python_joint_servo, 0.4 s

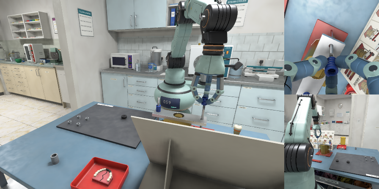R joints -23 36 69 -3 70 28, 555 228 1084, 0 -1 -100, 100 -7 0, 14, tips 0 -15 146, 13 7 146, -13 7 146. Torso joints 308. Base. Camera 1071 222 1262, -86 -39 -32, -41 91 0
arm.servo_j([-0.398, 0.627, 1.198, -0.049, 1.230, 0.484])
arm.gripper.move(0.014)
arm.move_thumb(0.000, -0.015, 0.146)
arm.move_index(0.013, 0.007, 0.146)
arm.move_middle(-0.013, 0.007, 0.146)
torso.move(0.308)
base.move(0.000, 0.000, 0.000)

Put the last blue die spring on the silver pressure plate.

arm.servo_j([-0.395, 0.668, 1.253, -0.050, 1.135, 0.485])
arm.gripper.move(0.000)
arm.move_thumb(0.000, -0.010, 0.144)
arm.move_index(0.005, 0.004, 0.142)
arm.move_middle(-0.007, 0.003, 0.142)
